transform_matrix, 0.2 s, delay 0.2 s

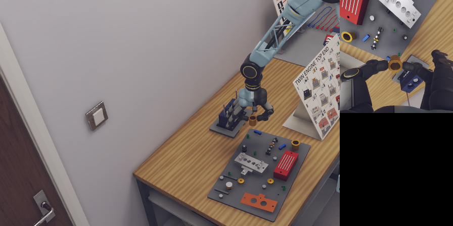R 641 27 141, 3 2 -100, 80 59 4, 31, tips 0 -31 158, 30 99 175, 0 23 159, -30 99 175. Camera -174 1180 1424, 58 -50 -65, -73 -66 -14
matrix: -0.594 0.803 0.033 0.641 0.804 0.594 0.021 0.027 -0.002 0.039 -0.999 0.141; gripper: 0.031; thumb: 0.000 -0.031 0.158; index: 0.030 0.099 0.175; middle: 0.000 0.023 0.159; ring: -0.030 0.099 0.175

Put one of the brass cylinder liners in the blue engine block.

matrix: -0.345 0.938 0.030 0.736 0.939 0.345 0.009 -0.020 -0.002 0.032 -0.999 0.199; gripper: 0.016; thumb: 0.000 -0.026 0.156; index: 0.030 0.095 0.176; middle: 0.000 0.016 0.156; ring: -0.030 0.095 0.176
